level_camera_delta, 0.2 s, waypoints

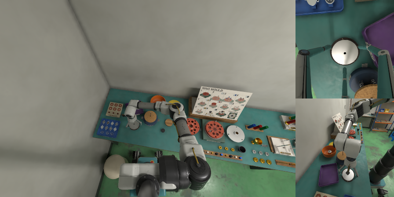R -139 1192 379, 0 100 0, 69 0 72, 105, tips 0 -58 200, 51 30 200, -51 29 200. Base. Camera 1226, 0 88 48, 100 0 0

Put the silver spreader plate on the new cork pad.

R501512500500504499499t500500500i500500500m500500500 B500500500
